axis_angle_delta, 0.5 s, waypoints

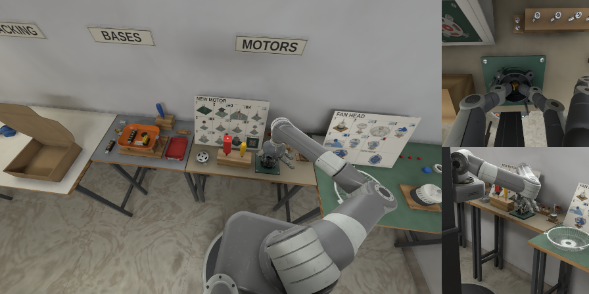R 550 33 47, 0 -3 -100, 6 -100 3, 12, tips 0 -19 176, 30 122 160, 0 17 178, -30 125 157. Base. Camera 9 175 910, 54 14 -83, 26 -97 0

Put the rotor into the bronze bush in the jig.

position: 0.0 0.0 1.9; gripper: 1.3; thumb: 0.0 0.0 0.0; index: 0.0 0.4 -0.4; middle: 0.0 0.0 0.0; ring: 0.0 0.1 0.0
